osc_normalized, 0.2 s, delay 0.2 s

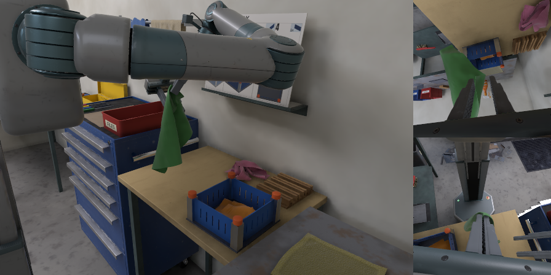R 418 -27 1233, -54 14 -83, 26 97 0, 2. L 486 88 1126, -4 -83 -56, 100 -5 0, 33. Base. Camera -32 -847 1428, 54 77 -36, 82 -57 1

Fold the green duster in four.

[0.000, 0.000, 0.000, 0.000, 0.000, 0.000, 0.92, -0.024, -0.073, -0.038, 0.013, 0.004, 0.028, 0.49, 0.000, 0.000, 0.000]
